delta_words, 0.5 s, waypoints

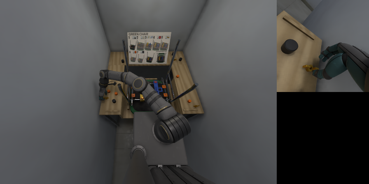R -291 721 338, -11 99 5, -39 1 -92, 34, tips 13 16 105, 20 63 105, 6 63 105. Base. Head 0 62. Camera 913, 0 88 47, 100 0 0

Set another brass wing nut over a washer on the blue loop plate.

R right 1 down 33 away 4 tipaway 0t500500500i500500500 B500500500
